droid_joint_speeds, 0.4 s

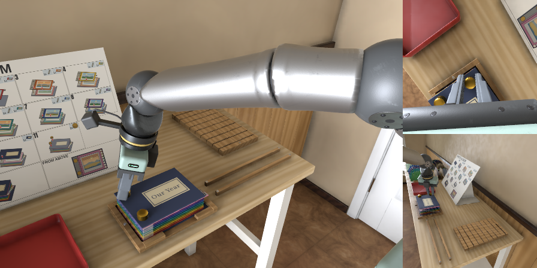R joints -68 55 -48 74 53 57 133, 534 477 71, 13 22 -97, 87 -50 0, 19. Torso joints 449. Camera 51 685 536, 65 -54 -53, -61 -79 6

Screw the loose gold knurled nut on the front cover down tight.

[0.01, 0.02, -0.01, -0.05, -0.03, 0.06, 0.04, 0.73, 0.000]
